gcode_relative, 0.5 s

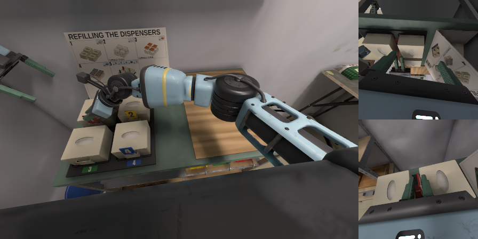R 497 286 948, -1 83 -56, 100 1 0, 18. L 592 428 1026, 0 -57 -82, 98 -15 10, 110. Base. Head -8 55. Camera 185 -10 1302, 57 -8 -82, -14 -99 0

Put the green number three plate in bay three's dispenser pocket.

T1 G91 G1 X-18.0 Y-84.9 Z36.3 A0.0 B0.0 C0.0 S22.1
